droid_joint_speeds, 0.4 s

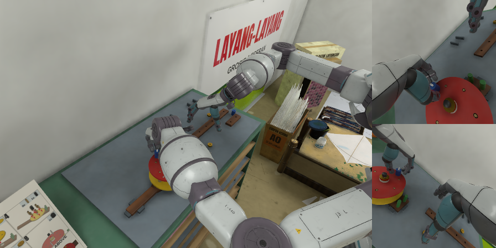R joints 115 36 -89 115 51 -86 83, 713 -18 1009, 0 0 -100, 100 -5 0, 119, tips 21 -14 152, 33 129 153, 9 129 154. L joints 104 48 -80 91 76 -54 10, 844 187 950, -1 0 -100, -82 57 1, 34, tips 21 -31 153, 34 -85 154, 9 -86 154. Torso joints 442. Base. Camera 499 808 1677, 27 -73 -63, -92 -39 7

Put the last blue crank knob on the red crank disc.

[0.00, 0.17, 0.01, 0.10, 0.02, 0.12, -0.17, 0.13, 0.000, 0.022, 0.002, 0.002, -0.034, 0.003, 0.000, -0.029, 0.000, 0.11, 0.02, -0.03, 0.02, 0.06, -0.05, 0.01, 0.72, 0.000, 0.000, 0.000, 0.000, 0.000, 0.000, 0.000, 0.000, 0.000, -0.001, 0.000, 0.000, 0.000]
